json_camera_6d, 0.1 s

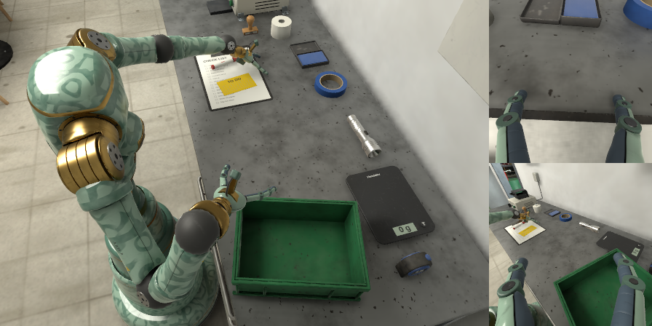R 9 30 675, 46 -43 78, 87 40 -29, 83, tips 0 -50 96, 0 49 97. L 66 -368 1344, 74 22 64, 26 78 -57, 83, tips 0 50 96, 0 -49 97. Camera 1762, 0 -59 -81
{"right": {"position": [0.009, 0.030, 0.675], "rotation": [0.188, -0.809, -0.558, 0.866, 0.404, -0.294], "gripper": 0.083, "thumb": [0.000, -0.050, 0.096], "index": [0.000, 0.049, 0.097]}, "left": {"position": [0.066, -0.368, 1.344], "rotation": [0.622, -0.586, -0.519, 0.259, 0.780, -0.570], "gripper": 0.083, "thumb": [0.000, 0.050, 0.096], "index": [0.000, -0.049, 0.097]}}

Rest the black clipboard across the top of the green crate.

{"right": {"position": [0.009, 0.030, 0.675], "rotation": [0.188, -0.808, -0.558, 0.866, 0.404, -0.294], "gripper": 0.083, "thumb": [0.000, -0.049, 0.096], "index": [0.000, 0.049, 0.097]}, "left": {"position": [0.057, -0.364, 1.346], "rotation": [0.622, -0.586, -0.520, 0.259, 0.780, -0.569], "gripper": 0.083, "thumb": [0.000, 0.050, 0.097], "index": [0.000, -0.049, 0.097]}}
